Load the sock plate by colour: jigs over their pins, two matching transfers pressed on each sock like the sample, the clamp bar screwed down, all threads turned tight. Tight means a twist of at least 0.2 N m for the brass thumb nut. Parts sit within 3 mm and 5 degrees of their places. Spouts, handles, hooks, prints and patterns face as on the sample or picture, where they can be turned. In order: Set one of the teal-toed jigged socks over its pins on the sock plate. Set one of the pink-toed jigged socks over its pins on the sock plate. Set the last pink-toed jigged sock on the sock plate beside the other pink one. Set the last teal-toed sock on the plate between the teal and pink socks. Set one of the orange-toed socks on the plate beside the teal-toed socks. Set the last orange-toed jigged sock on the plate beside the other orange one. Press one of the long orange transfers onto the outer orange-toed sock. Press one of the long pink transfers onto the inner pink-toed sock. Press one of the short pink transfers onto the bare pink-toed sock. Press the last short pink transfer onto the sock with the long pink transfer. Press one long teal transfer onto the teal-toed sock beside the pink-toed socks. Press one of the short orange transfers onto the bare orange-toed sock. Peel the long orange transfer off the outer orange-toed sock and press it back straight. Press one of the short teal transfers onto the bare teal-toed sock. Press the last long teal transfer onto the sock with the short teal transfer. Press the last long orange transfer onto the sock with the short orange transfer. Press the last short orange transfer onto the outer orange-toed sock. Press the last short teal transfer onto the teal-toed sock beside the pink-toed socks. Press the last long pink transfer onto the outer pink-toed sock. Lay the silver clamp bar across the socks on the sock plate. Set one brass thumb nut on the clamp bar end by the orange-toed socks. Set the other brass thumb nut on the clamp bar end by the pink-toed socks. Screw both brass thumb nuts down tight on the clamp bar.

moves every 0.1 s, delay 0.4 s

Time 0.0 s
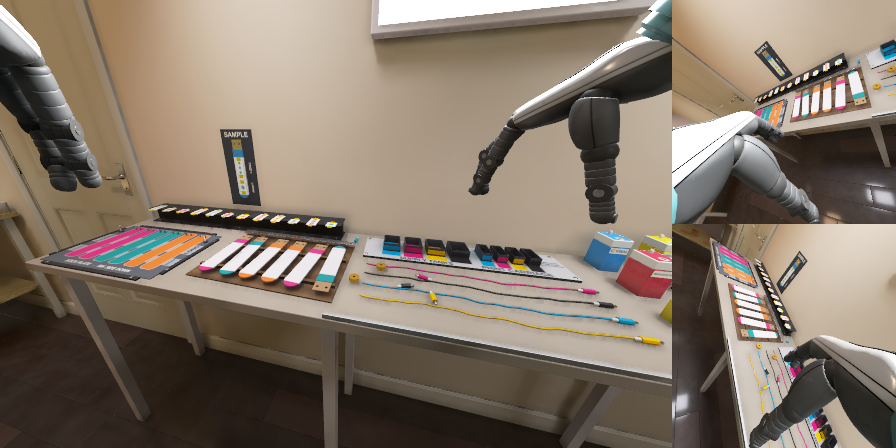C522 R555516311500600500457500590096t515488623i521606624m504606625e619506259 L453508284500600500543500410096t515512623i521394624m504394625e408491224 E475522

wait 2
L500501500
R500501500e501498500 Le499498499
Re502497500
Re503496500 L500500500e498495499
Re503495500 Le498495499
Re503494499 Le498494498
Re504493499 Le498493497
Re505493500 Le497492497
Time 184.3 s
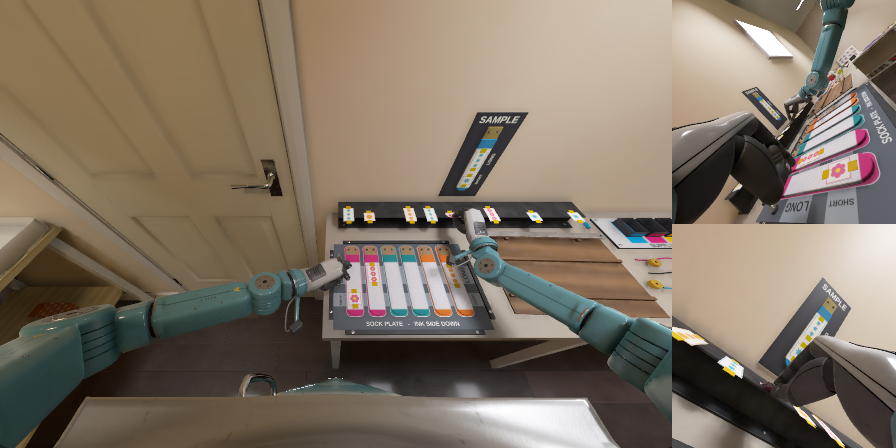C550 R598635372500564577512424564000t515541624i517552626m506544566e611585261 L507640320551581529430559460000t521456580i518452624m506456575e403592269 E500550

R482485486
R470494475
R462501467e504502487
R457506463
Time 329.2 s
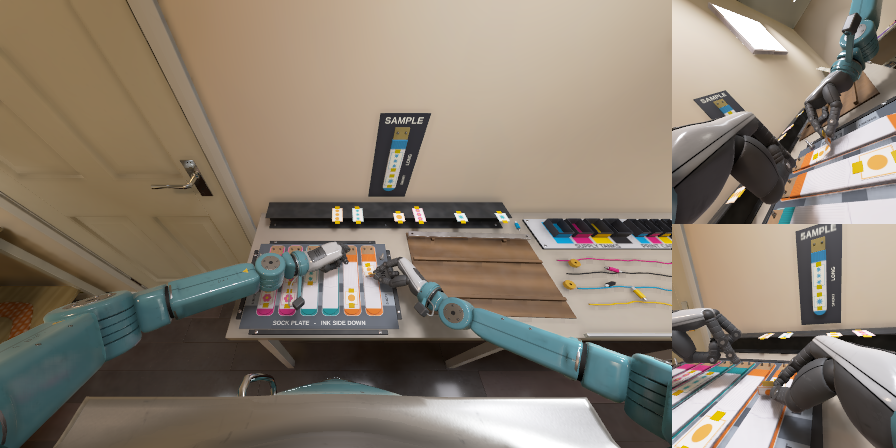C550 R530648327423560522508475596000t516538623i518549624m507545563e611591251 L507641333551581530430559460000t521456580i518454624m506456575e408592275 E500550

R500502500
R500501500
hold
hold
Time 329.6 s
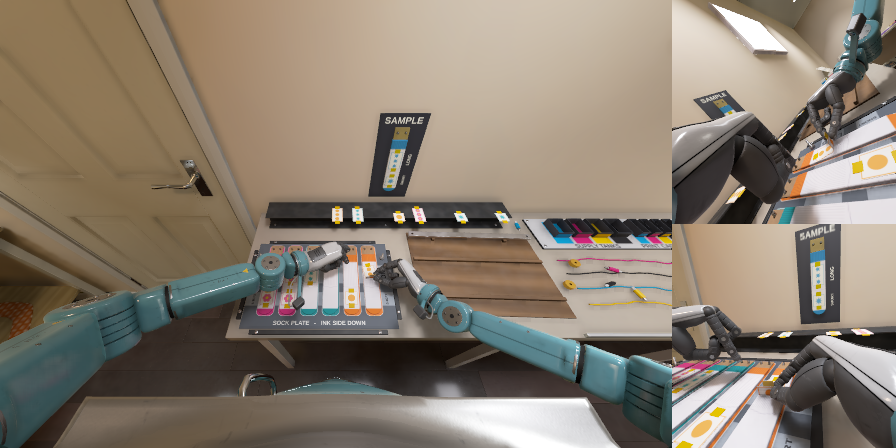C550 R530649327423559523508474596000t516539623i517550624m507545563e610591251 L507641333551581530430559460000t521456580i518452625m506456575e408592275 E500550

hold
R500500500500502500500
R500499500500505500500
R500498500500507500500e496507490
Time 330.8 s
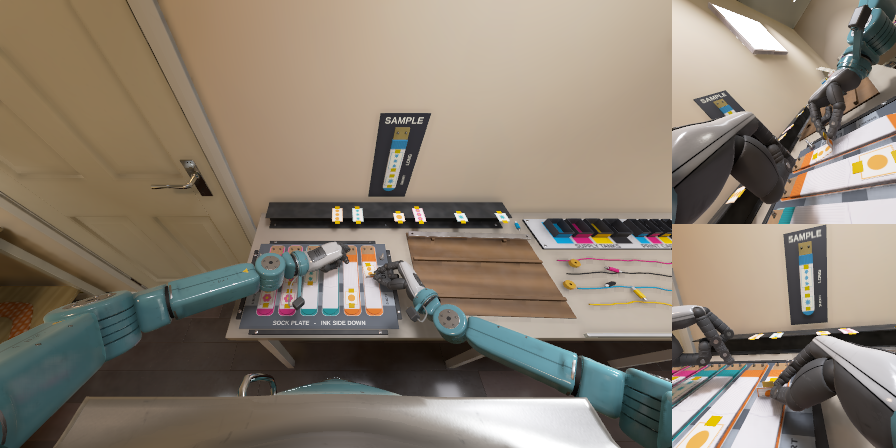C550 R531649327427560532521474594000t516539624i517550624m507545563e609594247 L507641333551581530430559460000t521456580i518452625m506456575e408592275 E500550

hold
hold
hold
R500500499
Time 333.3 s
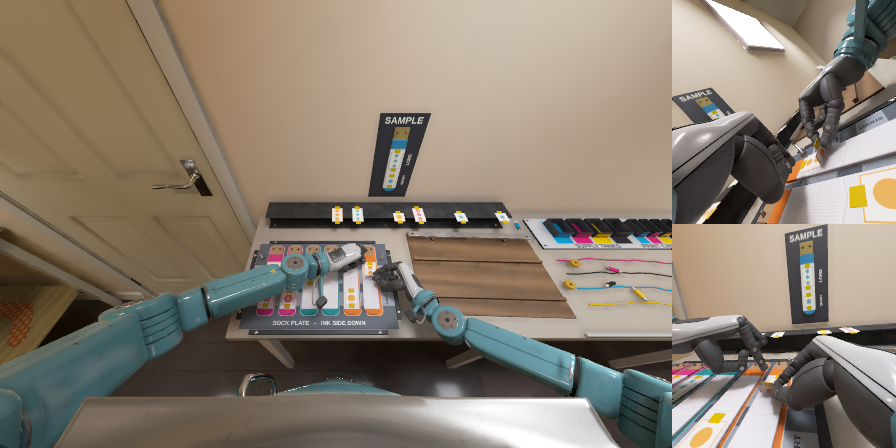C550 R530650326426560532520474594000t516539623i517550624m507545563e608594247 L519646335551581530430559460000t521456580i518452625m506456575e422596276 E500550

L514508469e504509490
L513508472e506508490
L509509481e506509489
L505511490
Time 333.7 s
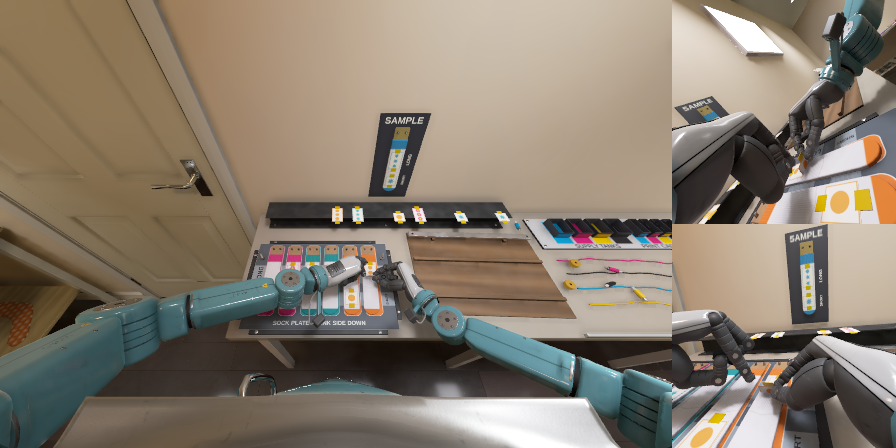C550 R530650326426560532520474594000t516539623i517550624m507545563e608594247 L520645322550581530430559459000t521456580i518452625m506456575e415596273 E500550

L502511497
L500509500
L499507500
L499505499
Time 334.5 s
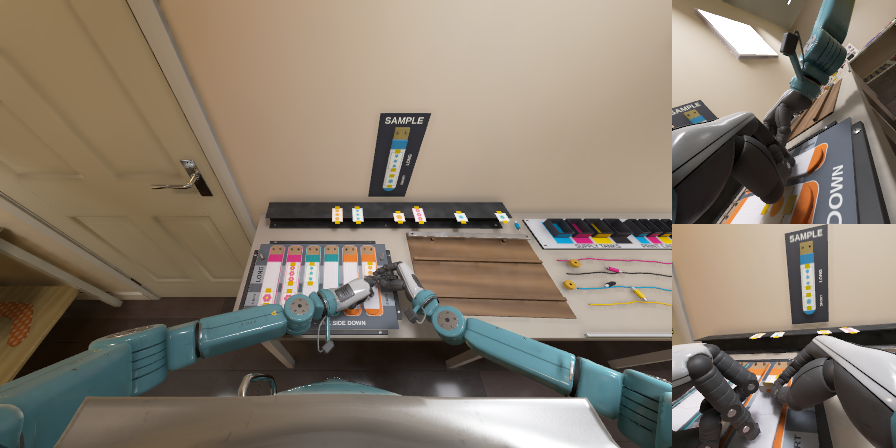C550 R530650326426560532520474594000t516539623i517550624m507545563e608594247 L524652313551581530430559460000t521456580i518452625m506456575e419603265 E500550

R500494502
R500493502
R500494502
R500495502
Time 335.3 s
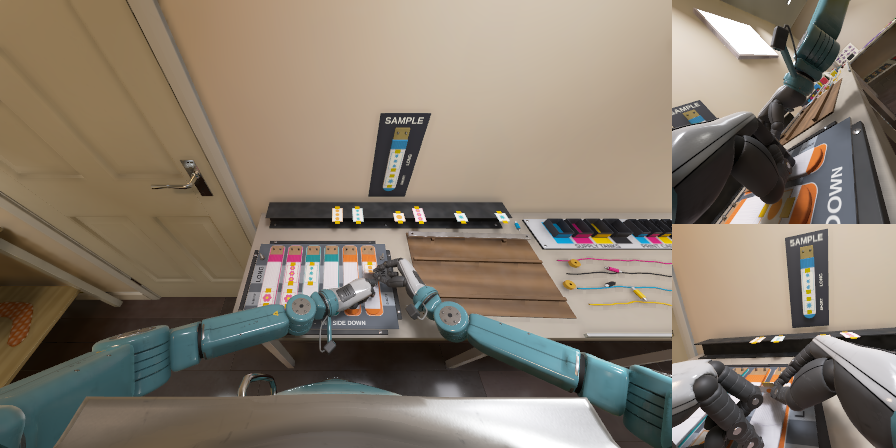C550 R530646327426560532520474594000t516539623i517550624m507545563e610592248 L525652313551581530430559460000t521456580i517453624m506456575e420603265 E500550

Li499497501
hold
hold
R500499500500499500500 L501502499
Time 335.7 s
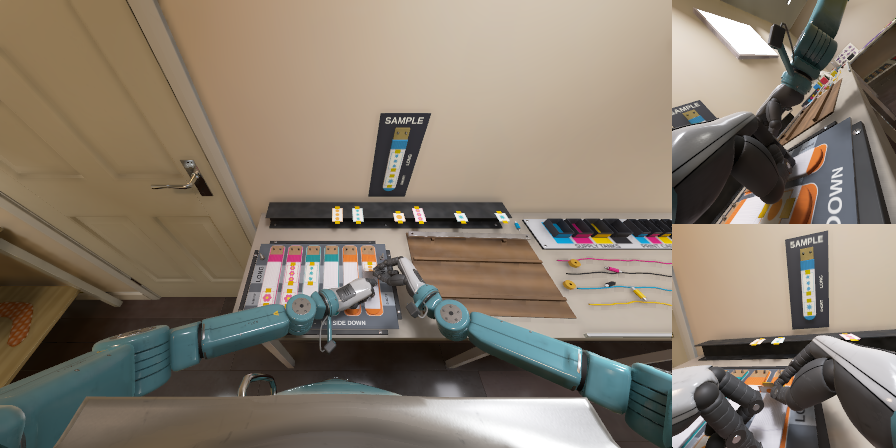C550 R530645328426560532520474594000t516539623i517550624m507545563e610592249 L525652313551581530430559460000t521456580i517454624m506456575e420603265 E500550

L502502499
R500498500500499500500 L503502499
R500498500500498500500
L502501499
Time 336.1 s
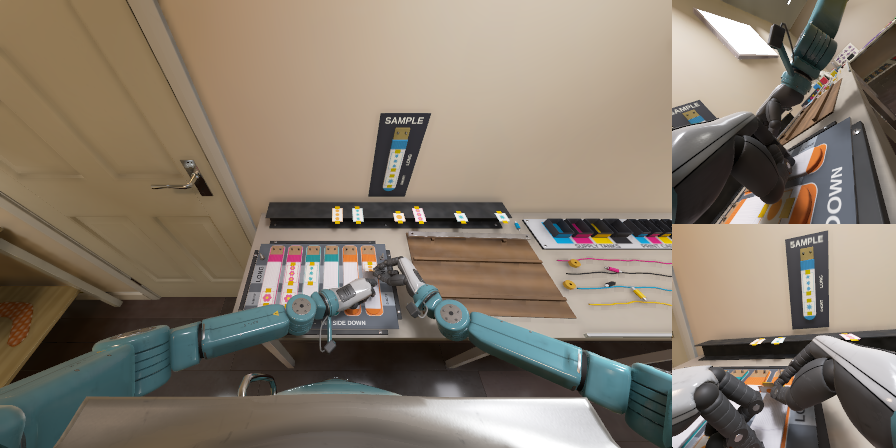C550 R530645328426560532520474595000t516539623i517550624m507545563e610592249 L525652313551581530430559460000t521456580i517452625m506456575e420603265 E500550

R500501500
R500503500
Li500501500
R500501500
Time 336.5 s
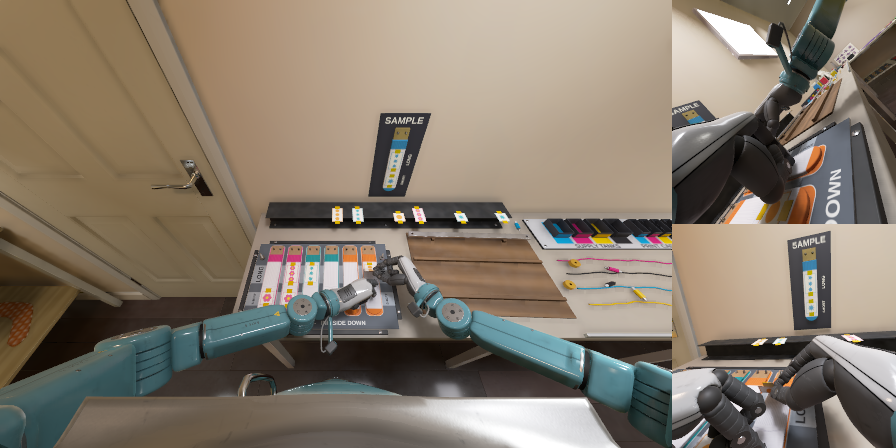C550 R530644327426560530518474595000t516539623i517550624m507545563e611591249 L525652313551581530430559460000t521456580i517451625m506456575e421603265 E500550

hold
hold
R501499500 Li500501500
R501498501500499500500 Li500502499
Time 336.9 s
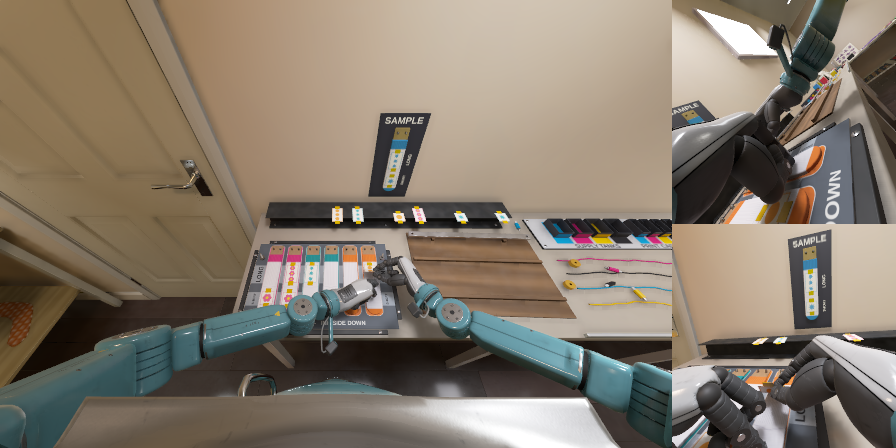C550 R530645327426560530518474595000t516539623i517550624m507545563e611592249 L525652313551581530430559460000t521456580i517451625m506456575e421603265 E500550

R501498501 L499502499
R501499501
L499502499
R500501500
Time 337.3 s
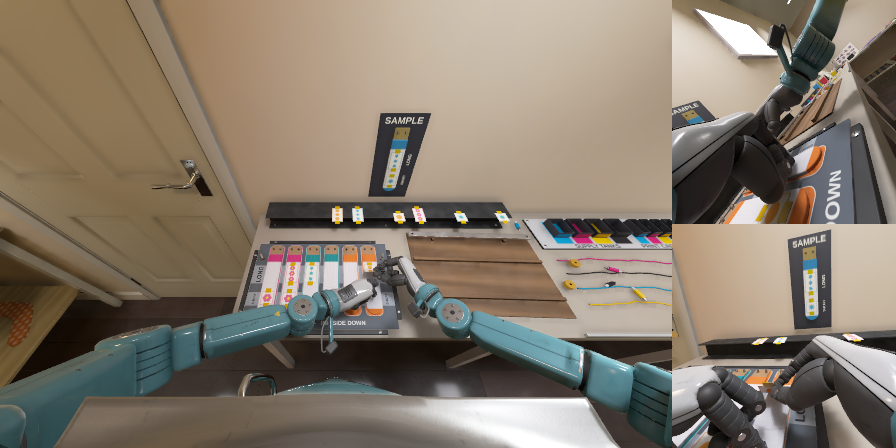C550 R530645327425560530517474595000t516539623i517550624m507545563e611592249 L525652313551581530430559460000t521456580i517452625m506456575e421603265 E500550

R500502500
R500502500
R500501500
hold
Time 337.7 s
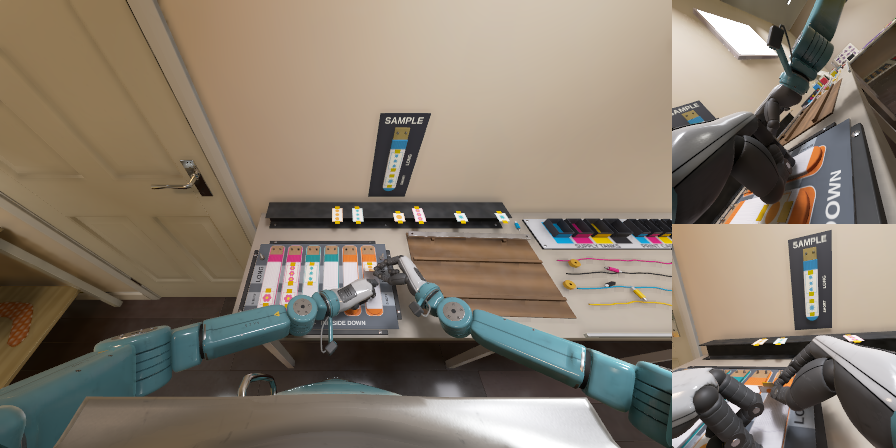C550 R530644328425560529517474595000t516539623i517550624m507545563e611591249 L525652313551581530430559460000t521456580i517453624m506456575e421603265 E500550

Li500499500
hold
hold
R500502499
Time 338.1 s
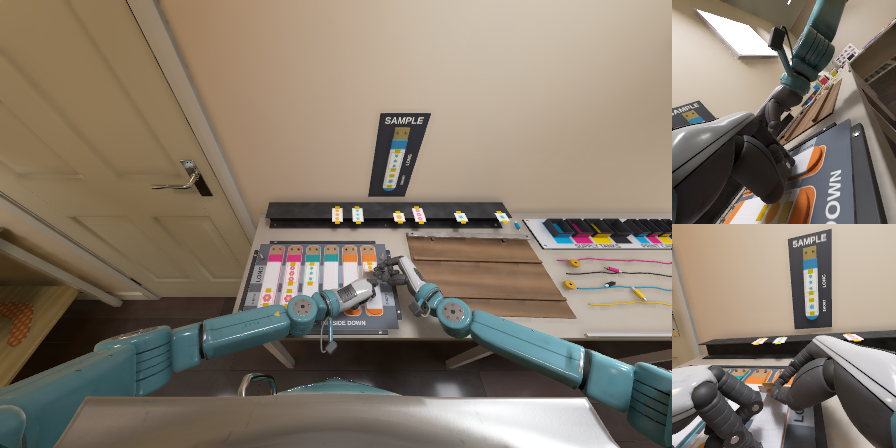C550 R530645328425560529517474595000t516539623i517550624m507545563e611592249 L525652313551581530430559460000t521456580i517453624m506456575e421603265 E500550

R500504499
R500505499 Li499499500
R500506499 Li499498500
R500507498 L499500500
R500507498 L499497501
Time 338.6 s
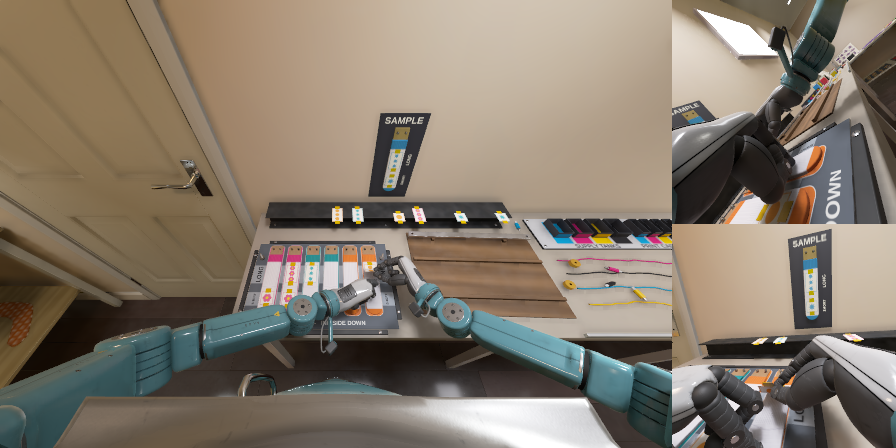C550 R530645327425560529517474595000t516539623i517550624m507545563e611592248 L525652313551581530430559460000t521456580i517452624m506456575e421603265 E500550

R500505499 L496491502
R500503500 L492486505
L488486512i500499500
R500501500 L485487520
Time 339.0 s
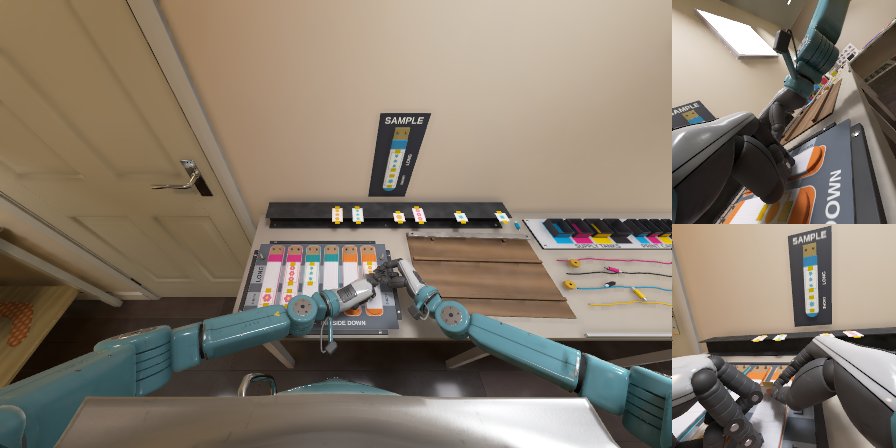C550 R530648327425560529517474595000t516539623i517550624m507545563e609593248 L525652313551581530430559460000t521456580i517452624m506456575e420603265 E500550

L484489526i500499500
L485492529i500499500
L492497530
L501502530i500499500
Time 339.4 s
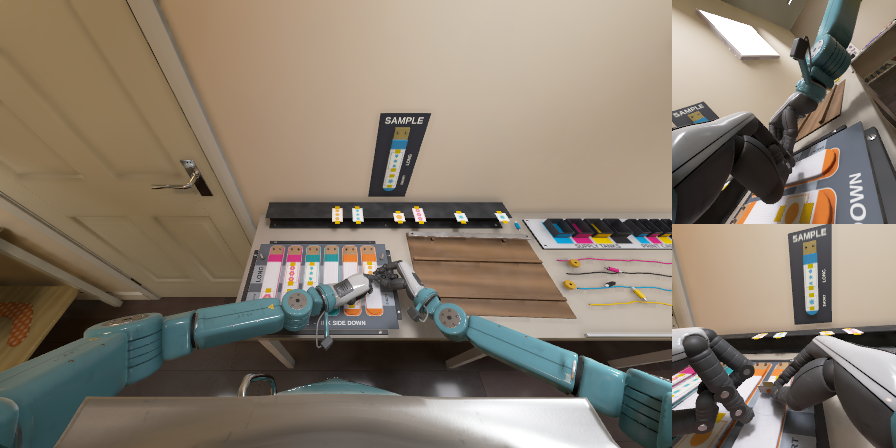C550 R530649327425560529517474595000t516539623i517550624m507545563e609594247 L521647316551581530430559460000t521456580i517454624m506456575e415597271 E500550

L508506529
L510508525i500499500
L508506515
L504503506
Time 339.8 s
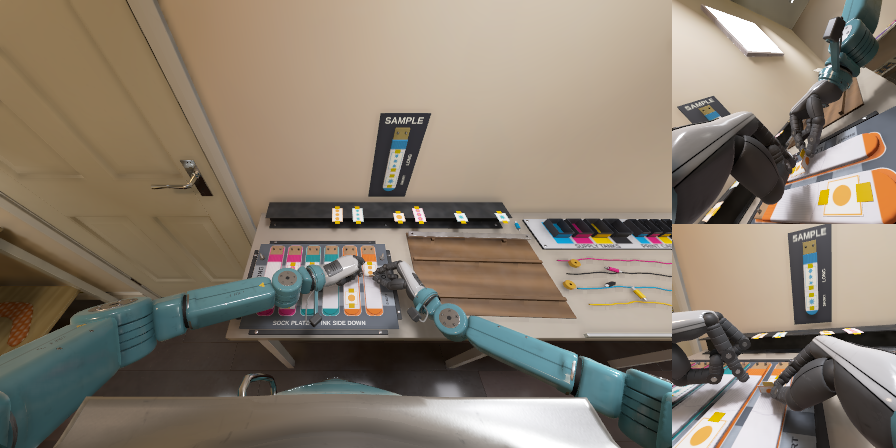C550 R530649327425560529517474595000t516539623i517550624m507545563e609594247 L517644327551581530430559460000t521456580i518455624m506456575e414595274 E500550

L500501502
Li500499500
L500500500
hold
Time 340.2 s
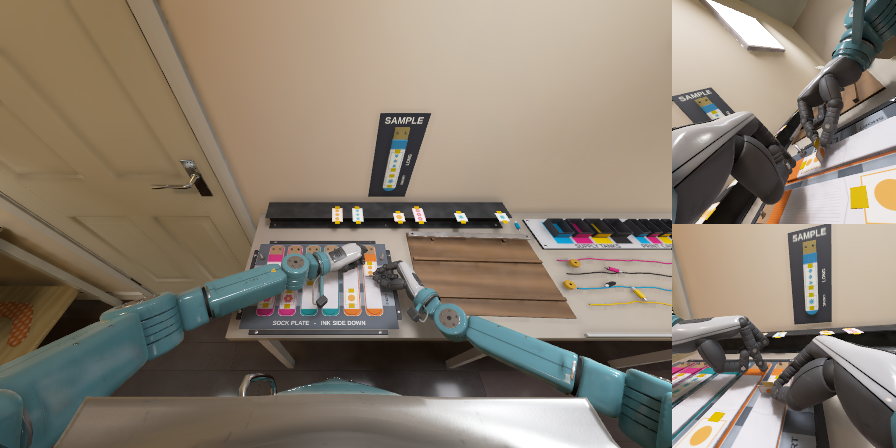C550 R530649326425560529517474595000t516539623i517550624m507545563e608594247 L520647337551581529430559460000t521456580i518455624m506456575e423597276 E500550

hold
L503501500
L506503500
L509505500
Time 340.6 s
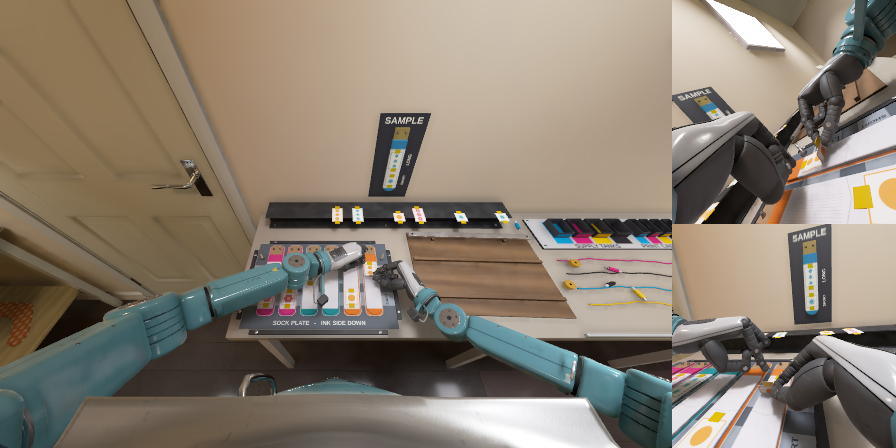C550 R530649327425560529517474595000t516539623i517550624m507545563e609594247 L520647337551581530430559460000t521456580i518455624m506456575e424597276 E500550

R501500500 L511506500
L510507500
L506507500
R500501500 L501507500
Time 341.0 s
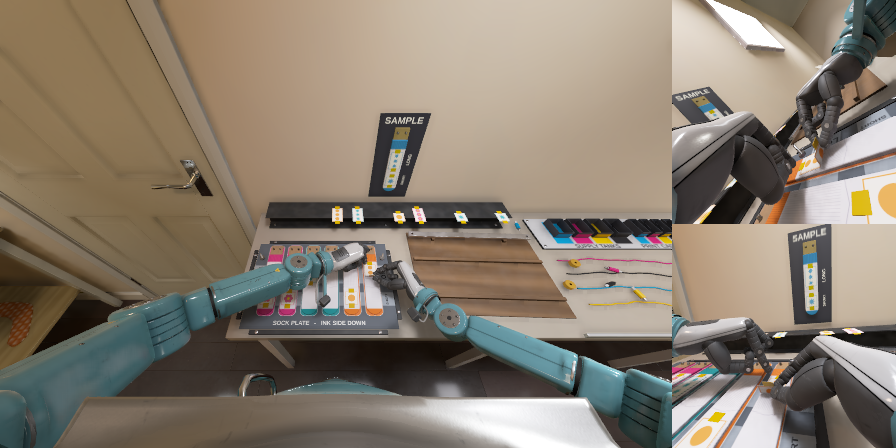C550 R530649327425560529517474595000t516539623i517550624m507545563e609594247 L522648337551581530430559460000t521456580i518455624m506456575e425597276 E500550

L500507499
L498507500
Rt502505499i501494498 L497508500
R500500499t500502499i500498499 L497508499
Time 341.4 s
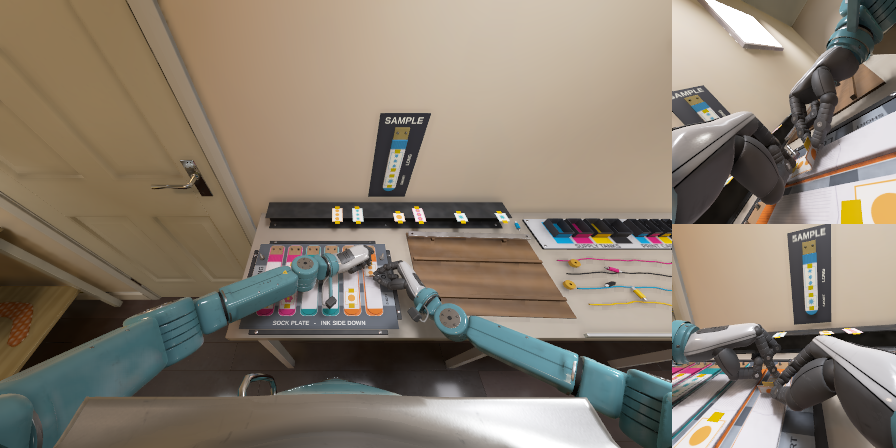C550 R530649327425560529517474595000t516539623i517550624m507545563e609594247 L525651337551581530430559460000t521456580i518455624m506456575e431600274 E500550

Rt500499500i500501500 Li499499500
Rt500499500i500501500
R500499499t501498500i500502500 Li499499500
R501499499t501497500i500503500
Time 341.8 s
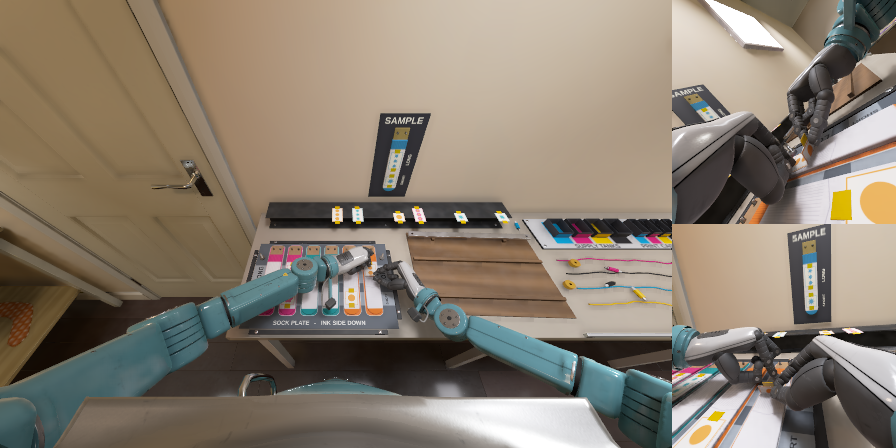C550 R530650327425560530517474595000t516539624i517550624m507545563e609594247 L525652337551581530430559460000t521456580i518454624m506456575e432601273 E500550

R502499499t501496500i499504500
R504499498t502496500 L498507501i499499500
R507498497 Li499498500
R509498496i500501500
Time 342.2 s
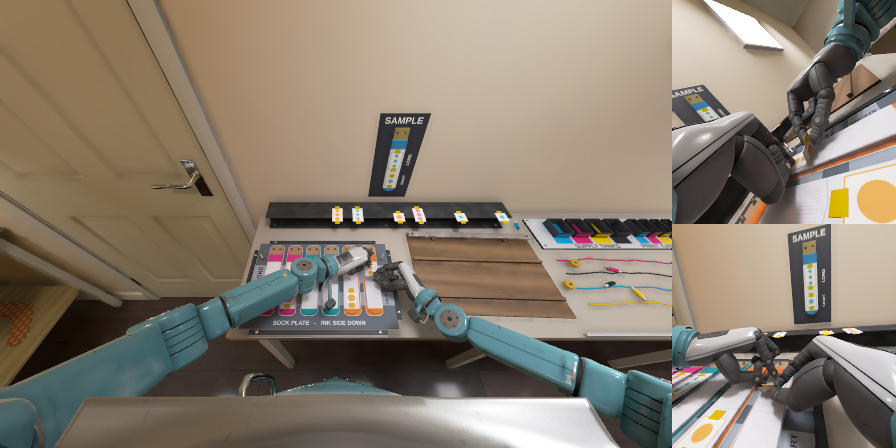C550 R530649326425560529517474595000t514536624i517552624m507545563e609594247 L525652337551580530430559460000t521456580i517453624m506456575e432601273 E500550

R510498496i500503500m500500502
R509498497t500501500i500505501m500501504 L498507501i499498500
R509497497t499500500i499505501m500500505
R511493495i499504501m500499507
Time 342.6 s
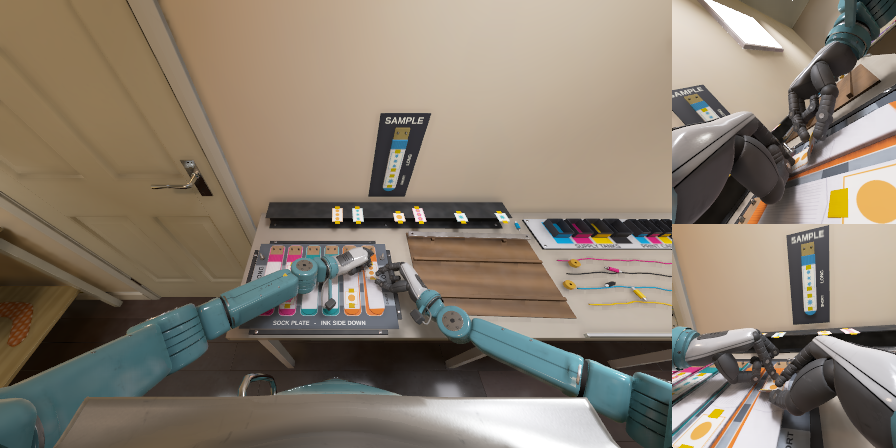C550 R532649325425560530517474595002t515533624i516555624m507545563e610593246 L525652337552580530430559460000t521456580i517452624m506456575e432601273 E500550

R512490493m500499504
R510488493
R508490495t500500501m500500502
R504494497 Li499498500
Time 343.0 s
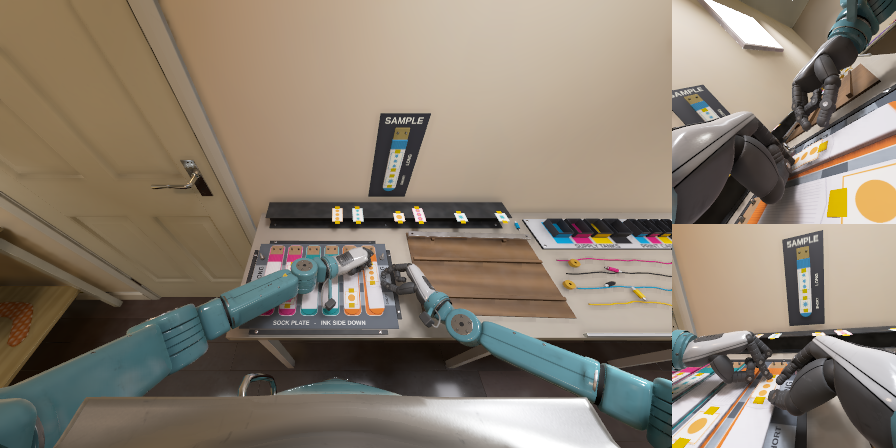C550 R537647323425560529517474595004t516533624i516560625m507545568e614590244 L525652337552580530430559460000t521456580i517452625m506456575e432601273 E500550

hold
Rm500500502
R500501501
hold
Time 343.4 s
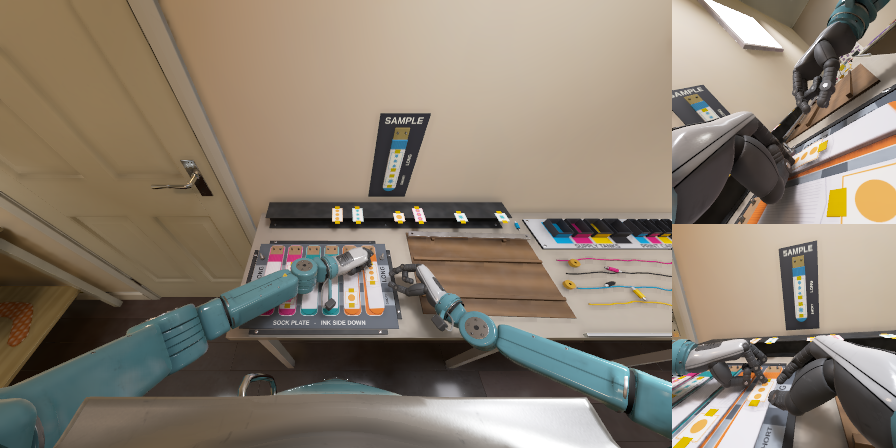C550 R540643321425560530517474595005t515532624i516561625m507544571e618586242 L525652337552580530430559460000t521456580i517452625m506456575e432601273 E500550

hold
hold
Li499497500
R501501502 Li499497500
Li499497500
Li499496500
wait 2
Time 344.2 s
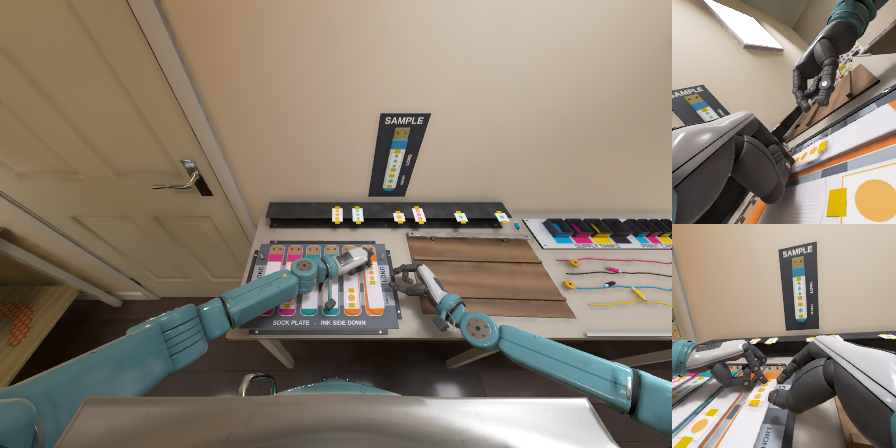C550 R540643320425560529517474595005t515533625i516561625m507544574e618586242 L525652337551580530430559460000t521456580i517451625m506456575e432601273 E500550

R501500501501501499500t500497500i500503500 L499505502i499496500
R503499502502502497500 L500502502i499496500
R505498503503503494500 L501498503i499495501
R506496504504504492500 L502495504i499495501
R507496504505505491500i499501500 L502496504
R507496503506505491500 L501499503i500499500
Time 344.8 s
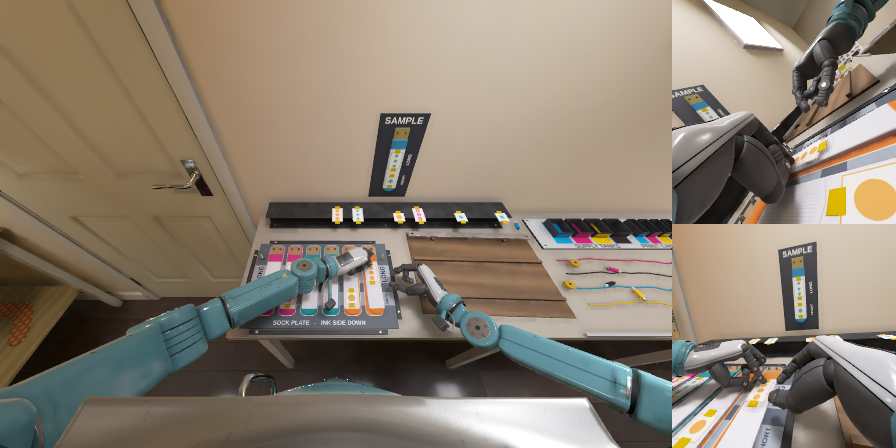C550 R541643321426560531517473595006t515532625i516562625m507544574e618586242 L525652337551581530430559460000t521456580i517451625m506456575e431601273 E500550

R507497503506505491500 L500504501i500501500
R506497503505505491500 L499507500i500499500
R506496504505505491500 L500505500i500499500
R506496504506506491500 L500502500
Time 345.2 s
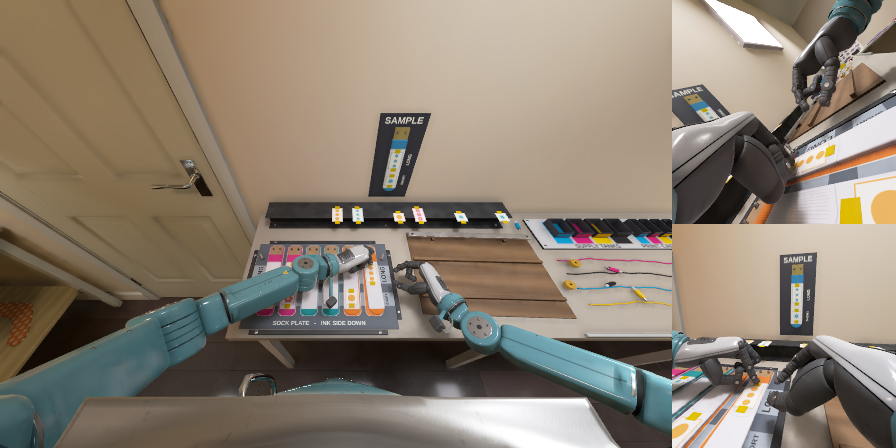C550 R543642322434565538519466592009t515530625i516564625m507544574e619585242 L525651338551581530430559460000t521456580i517451625m506456575e431599274 E500550

R506497504506506491500 L501497498i500502500
R507497504505505491500 L501493495
R507497504505505490500 L501493487i500503499
R506497503506505490500 L500497481i500501500
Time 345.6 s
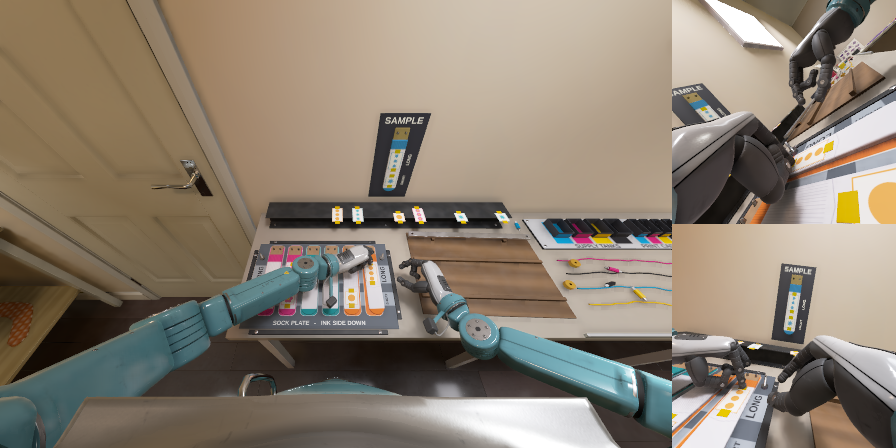C550 R547640324448570549521455587009t515530625i515564625m507544574e618585242 L525652338551581530430559460000t521456580i517451625m506456575e433600274 E500550

R506497503506505491500 L500503481i500499500
R507497504505505491500 L499507487
R507497504505506491500 L499508494
R506497504506506491500 L499507498
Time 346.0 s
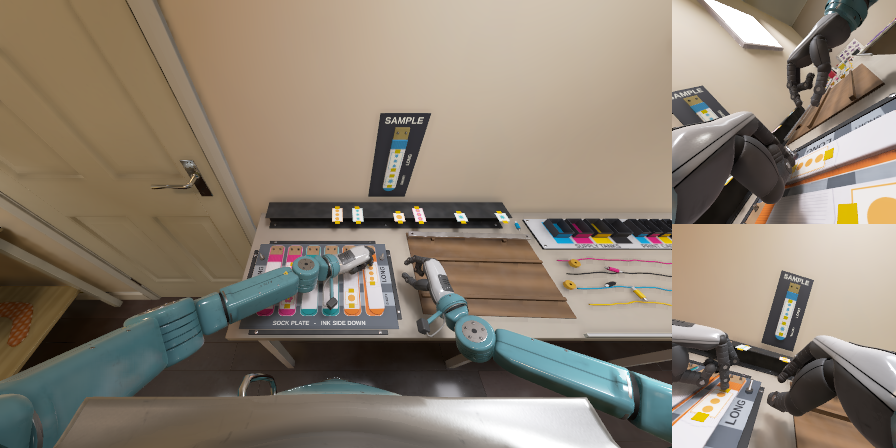C550 R550639326460572557521447582009t515530625i515564625m507544574e617586242 L525650336550581530430559460000t521456580i517453624m506456575e429599274 E500550

R506497504506505491500 L500502500i499496501
R507497505505505491500 L501498499i500501500
R507497505505505491500 L502494495i499496501
R506497504505505491500 L501492489i500503499
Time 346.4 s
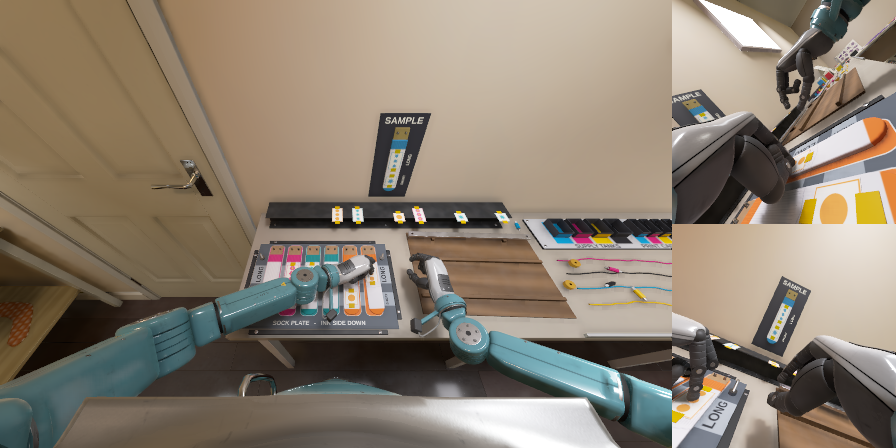C550 R553638328477571566519437575009t515530625i515564625m507544574e615589241 L525652330551581530430559460000t521456580i517452624m506456575e428602270 E500550

R505498503505505492500 L500495484i501503499
R504498503504504494500 L500501482
R503499502503502496500 L499507486i501503499
L498509493
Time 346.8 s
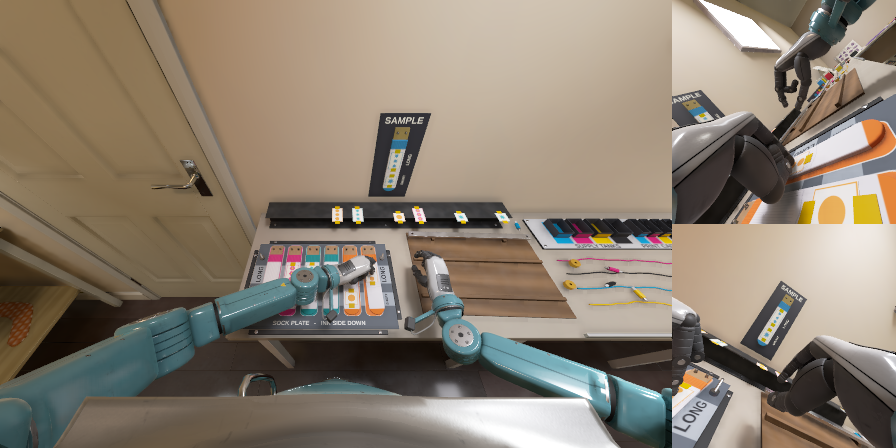C550 R556636330489568572516430569009t515530625i515564625m507544574e613591241 L525651329551581530430559460000t521456580i517450625m506456575e427601271 E500550

L498508497
L498506499i499499501
Li499500500
L498504500i500502500
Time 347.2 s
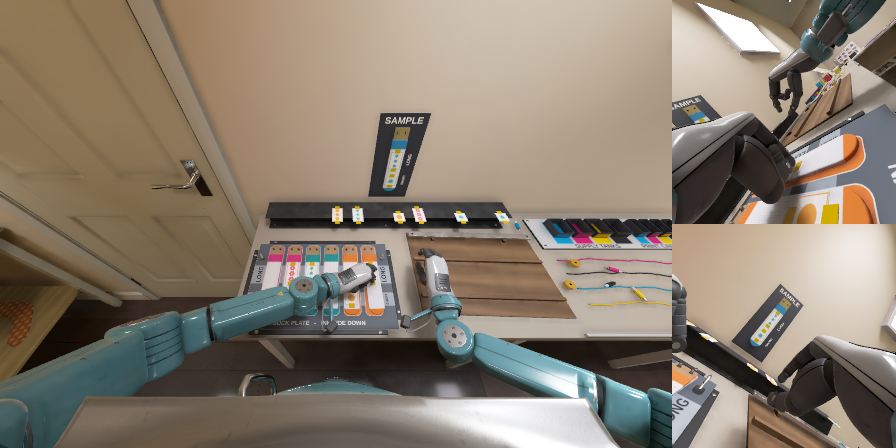C550 R559635331499564576512424564009t515530625i515564625m507544574e611593242 L525651323551581530430559460000t521456580i518453624m506456575e424602269 E500550

Li500502500
L497503501
L498500501
L499497502
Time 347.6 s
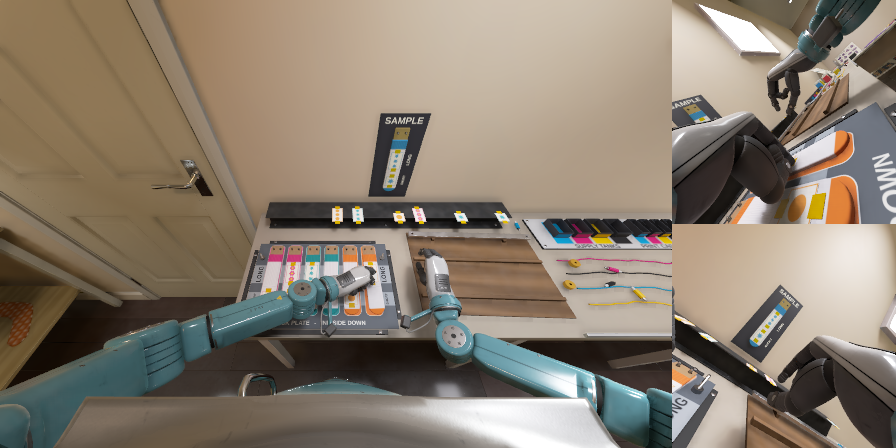C550 R559635331500564577512424564009t515530625i515564625m507544574e611593242 L525652322551581530430559460000t521456580i517451625m506456575e424603267 E500550

L499491502e492489514
L495485500i500503499
L482483498i500501500
L468485496i500499500
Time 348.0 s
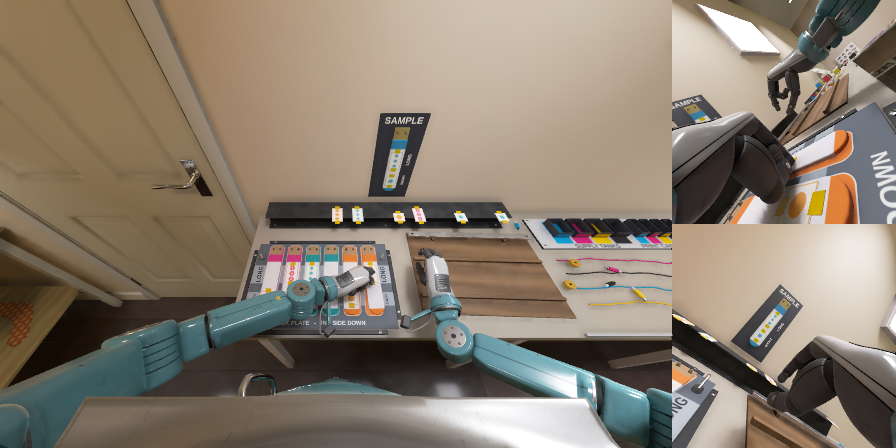C550 R559635331500564577512424564009t515530625i515564625m507544574e611593242 L524652322551581530430559460000t521456580i517451625m506456575e423602268 E500550

L456486495
L451487494
L457489495
L468492496i500498501
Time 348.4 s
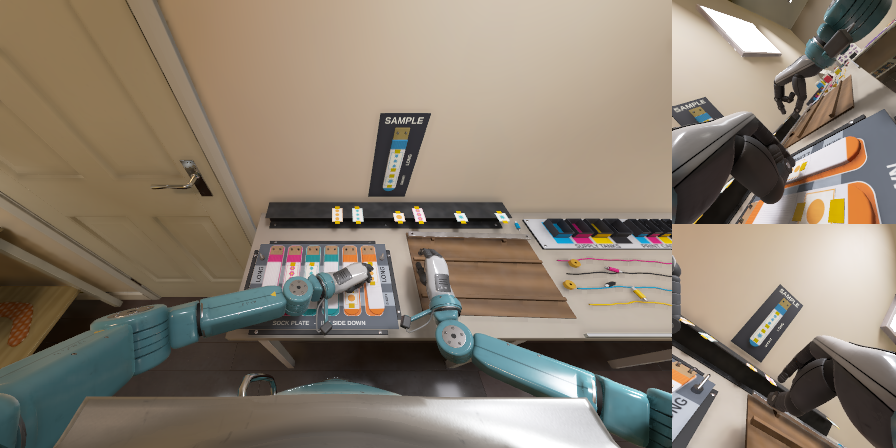C550 R559635331499564577512424564009t515530625i515564625m507544574e611593241 L519646322550581530430559460000t521456580i517453624m506456575e413596272 E500550

L483496498
L494499500
hold
hold
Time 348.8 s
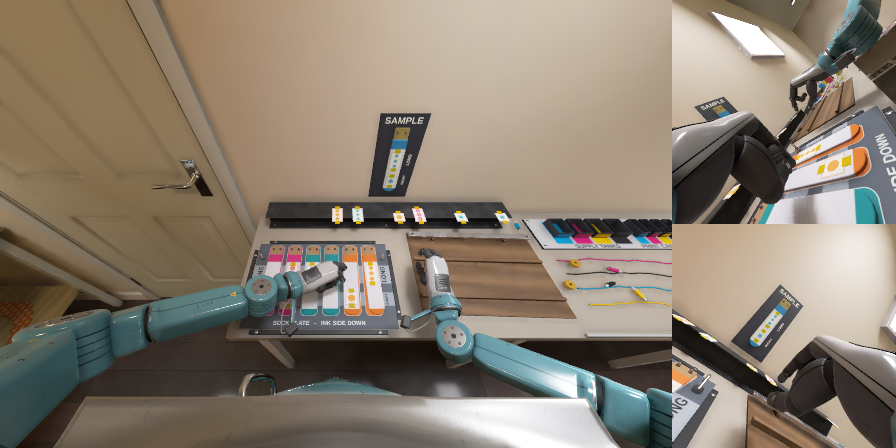C550 R559635331499564577512424564009t515530625i515564625m507544574e611593242 L501641319550581530430559460000t521456580i518454624m506456575e398591265 E500550

hold
L500500500
R499499499
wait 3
L510502498
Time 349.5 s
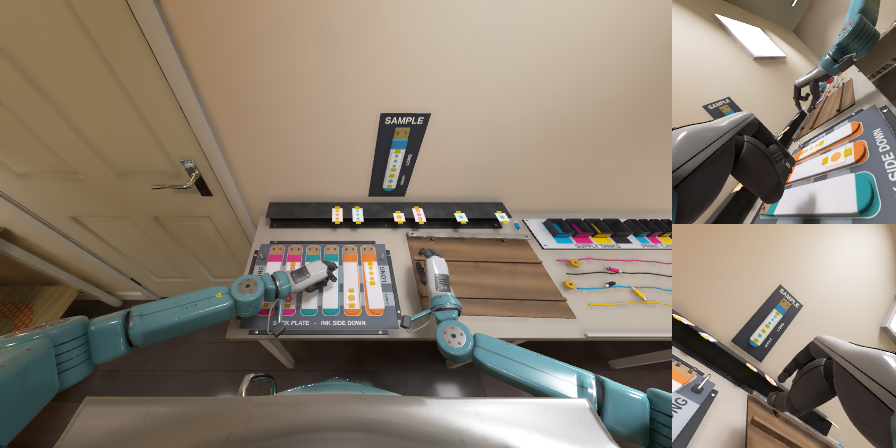C550 R559635331500564577512424564009t515530625i515564625m507544574e611593242 L498640319551581530430559460000t521456580i518452625m506456575e397591264 E500550

L521504496
L536507494
L547509493e535511518
L555510491e542512518
